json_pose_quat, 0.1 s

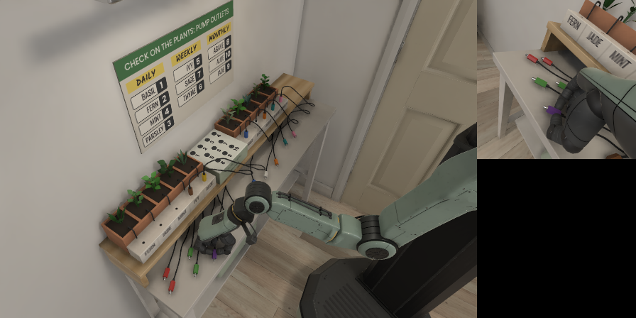R 539 -368 -3, 10 12 -99, 79 -62 0, 1, tips 22 40 128, 25 68 130, 8 52 87, -14 49 77. Base. Camera 733 48 884, -39 -57 -72, -83 56 0
{"arm": {"position": [0.539, -0.368, -0.003], "rotation": [0.034, -0.896, -0.437, -0.070], "gripper": 0.001, "thumb": [0.022, 0.040, 0.128], "index": [0.025, 0.068, 0.130], "middle": [0.008, 0.052, 0.087], "ring": [-0.014, 0.049, 0.077]}, "base": [0.000, 0.000, 0.000]}

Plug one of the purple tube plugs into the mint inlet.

{"arm": {"position": [0.539, -0.368, 0.007], "rotation": [0.030, -0.895, -0.441, -0.062], "gripper": 0.000, "thumb": [0.023, 0.049, 0.125], "index": [0.026, 0.060, 0.126], "middle": [0.008, 0.052, 0.083], "ring": [-0.014, 0.049, 0.074]}}
